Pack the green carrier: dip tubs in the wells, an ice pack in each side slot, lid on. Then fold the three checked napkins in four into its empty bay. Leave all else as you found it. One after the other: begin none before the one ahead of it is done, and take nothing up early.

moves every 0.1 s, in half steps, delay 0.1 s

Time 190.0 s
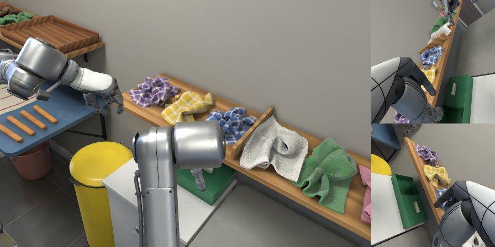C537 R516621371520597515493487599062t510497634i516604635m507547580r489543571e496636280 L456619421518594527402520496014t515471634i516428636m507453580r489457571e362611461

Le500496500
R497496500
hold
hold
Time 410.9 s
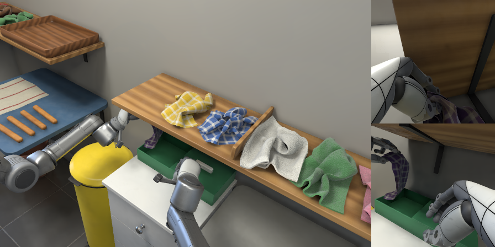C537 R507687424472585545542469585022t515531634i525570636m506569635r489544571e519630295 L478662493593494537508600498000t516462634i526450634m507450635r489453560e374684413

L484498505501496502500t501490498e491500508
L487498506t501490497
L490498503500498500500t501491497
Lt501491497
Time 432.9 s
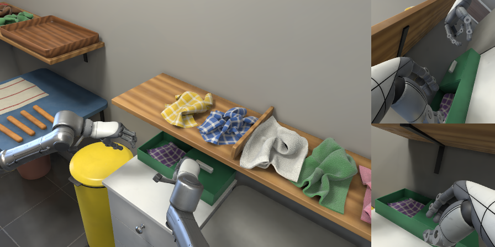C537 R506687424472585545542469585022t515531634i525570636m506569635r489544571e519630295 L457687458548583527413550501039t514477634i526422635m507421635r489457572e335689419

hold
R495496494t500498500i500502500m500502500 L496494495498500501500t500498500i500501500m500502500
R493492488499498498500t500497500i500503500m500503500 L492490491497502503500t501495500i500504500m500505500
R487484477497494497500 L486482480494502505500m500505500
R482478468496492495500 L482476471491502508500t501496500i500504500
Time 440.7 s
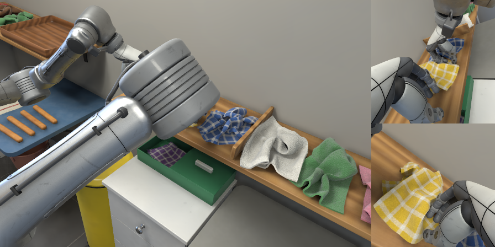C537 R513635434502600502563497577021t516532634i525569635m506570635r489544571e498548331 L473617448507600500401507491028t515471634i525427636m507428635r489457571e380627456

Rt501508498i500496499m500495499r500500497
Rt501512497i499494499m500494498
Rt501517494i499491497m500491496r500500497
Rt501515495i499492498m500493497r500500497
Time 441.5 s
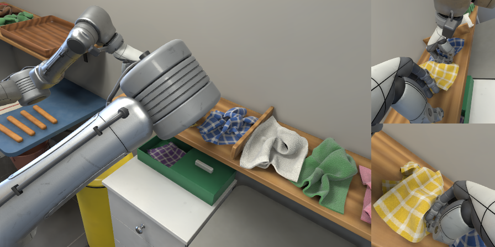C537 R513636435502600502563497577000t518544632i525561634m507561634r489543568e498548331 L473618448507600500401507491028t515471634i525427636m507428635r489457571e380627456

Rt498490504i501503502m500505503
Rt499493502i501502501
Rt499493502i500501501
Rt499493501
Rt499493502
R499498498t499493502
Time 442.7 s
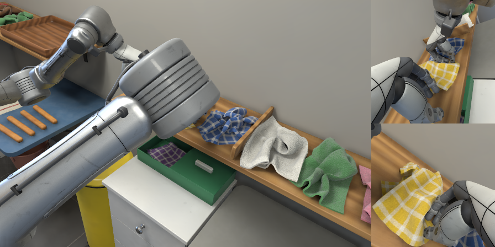C537 R513635435502600503564497577013t516535635i526564636m507564636r489543571e498548331 L474618448508600500401508492028t515471634i525427636m507428635r489457571e380628456

R496502495508500494500 L512502505497512490500
R495504494508500494500t500499500 L516504507497516484500
R495504494509500492500 L520508509498518481500
R495504497509500492500 L519510510496518483500
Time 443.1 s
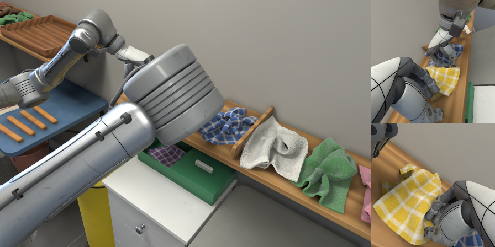C537 R513635434507599508563489577011t516537634i526564636m507564636r489543571e500549328 L477619450517598497402517502028t515471634i525427636m507428635r489457571e379632456

R495506497508500494500 L520506509496518483500
R496506498505500496500 L520508509496518483500
R496506498t500499501 L520508509495518481500
L520508512495518481500
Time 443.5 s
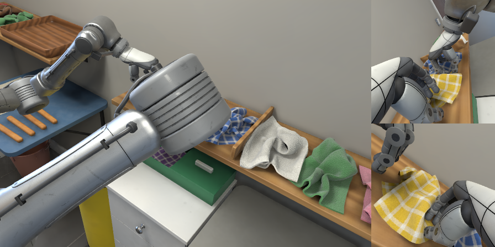C537 R513635434510599512563485576011t516537634i526564636m507564636r489543571e502551327 L483620451529595490406530514028t515471634i525427636m507428635r489457571e378636454

L520508512498518481500
L519506510498518481500
L520508509496518483500
R499506498502500499500 L522508511496518483500
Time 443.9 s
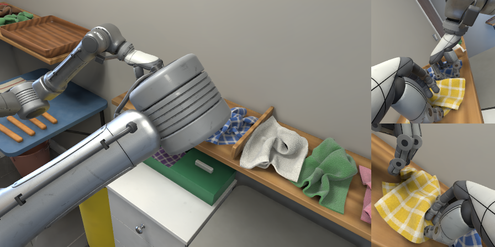C537 R513635434510599512563485576010t516538635i526564636m507564636r489543571e502551327 L488622453539591483413542526028t515471634i525427636m507428635r489457571e379639453

Rt500497500 L522508511496518483500
L520508509495518481500
L519508508495518481500
L518510509496518483500
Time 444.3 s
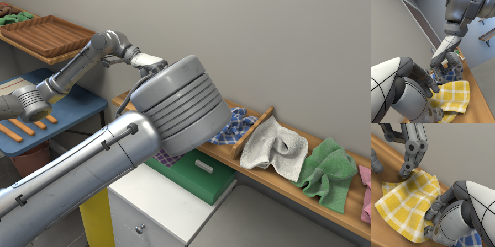C537 R513635434510599512563484576010t516538634i526564636m507564636r489543571e502551327 L493624455548584474424554535028t515471634i525427636m507428635r489457571e382640450

L516512507499516486500
L514516504500512490500
L510524500
L507528496499502498500
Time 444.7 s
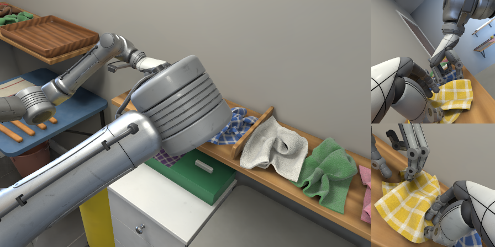C537 R513635434510599512563484576010t516538634i526564636m507564636r489543571e502551327 L496628456552580469432560541028t515471634i525427636m507428635r489457571e385641449

L505526496
Rt499497501 L500520497
L499514498
L499508498
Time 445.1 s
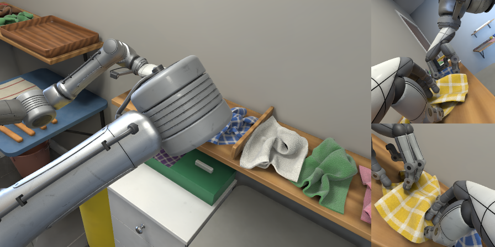C537 R513635434510599512563484576010t516538634i526564636m507564636r489543571e502551327 L497632456552580469432561541027t515471634i525427636m507428635r489457571e385643447

hold
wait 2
L497500500500498500500
L493500501
L487500503501496502500t500502501
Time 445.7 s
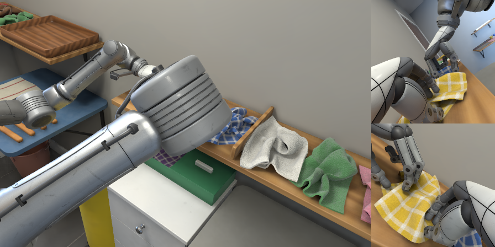C537 R513635434510599512563484576010t516538634i526564636m507564636r489543571e502551327 L497633456552580469431560540026t515470634i525427636m507428635r489457571e384644447

L481500505503494503500
R499506498500500500500t499496502 L478500508501492504500t499503501
L475500507501490504500
L474500509501490504500t499504500
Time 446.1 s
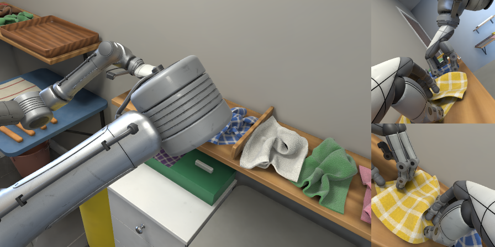C537 R513635434510599513563484576010t516538635i526564636m507564636r489543571e502551327 L493633457551581472428558538026t515469634i525427636m507428635r489457571e380646449

L474500509501490504500t499504500
L474500509501492504500t499504500
L474500509503492503500
Rt499495501 L474500509503490503500t499504501
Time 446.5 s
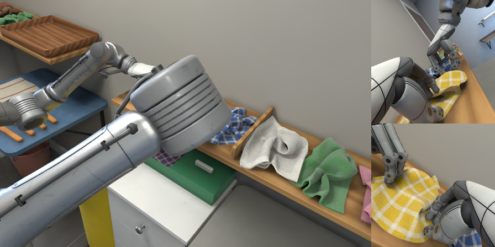C537 R513635434510599513563484576010t516538635i526564636m507564636r489543571e502551327 L487633460551583478423555533027t515471634i525427636m507428635r489457571e375648450

Rt499495500 L475502507501490504500t499504501
L474502509502490506500t499505501
L474502509502492506500
Rt499495501 L474500509501492504500
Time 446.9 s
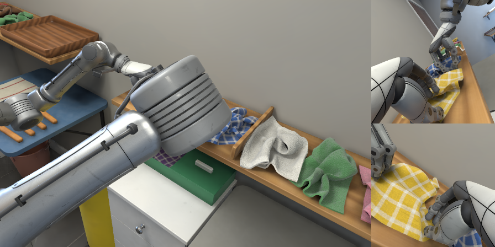C537 R513635434510599512563484576010t516538634i526564636m507564636r489543571e502551327 L482633462549585482420552528026t515470634i525427636m507427635r489457571e370650451

L474500509501490504500t499506501
L475502510501490504500t499506501
L474502509501492504500t499506501
Rt499494501 L476502509501492504500
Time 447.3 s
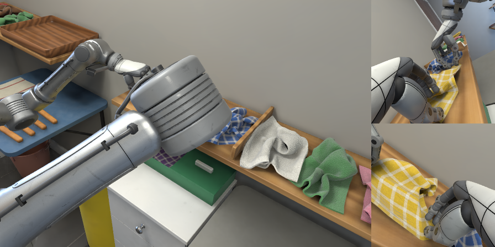C537 R513635434510599513563484576010t516538634i526564636m507564636r489543571e502551327 L477633464548587486417550523027t515470634i525427636m507426636r489457571e365651452

L479502509503492503500t499507501
L485502504503494503500
L491502502t499508501
L494502499
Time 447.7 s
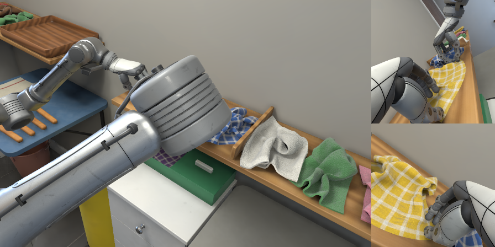C537 R513635434510599513563484576010t516538634i526564636m507564636r489543571e502551327 L473633466546588489414548520027t515470634i525427636m507427635r489457571e362651453

hold
Rt499494502
Lt499508501
R499504498t498491502i500502500m500502500 L500500500t498510501i500499500m500498500
R499498498t498487501i500506500m500506500 L500494500t498512500i500497500m500497500
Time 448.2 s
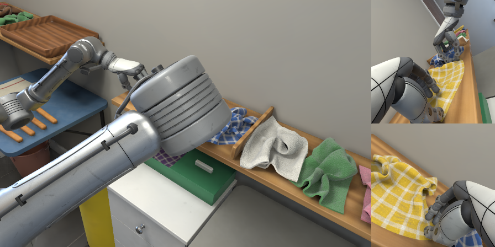C537 R513635434510599513563484576010t516538634i526564636m507564636r489543571e502551327 L473633466546588489414547520027t515471634i525427636m507427635r489457571e362651453

R500492497t497482501i500509500m500509500 L500490500498498501500t498512500
R502490499498492501500t497481500i500509500m500509500e494492502 L502490499498488507500t498510500
R500490500496484501500t498486499i500506500e496494501 L502492499499478514500
R499492498496482501500t500497499e506506495 L502494499498474517500t500502500
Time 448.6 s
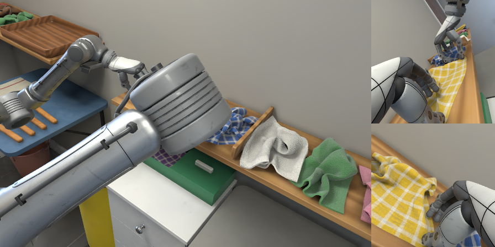C537 R513634434509599512560485579039t513519635i526574636m507574636r489543571e501549326 L473632466543590491411544514041t513482634i525424636m507424635r489457571e363649454

R499494498498482501500t501507500e515518493 L502496496497474515500t501494500
R502496499497480503500t501509500 L502498496499476514500t501492500
R500496500496480501500 L503498497500476516500t501493500
R498494501496482501500 L503498500498476517500
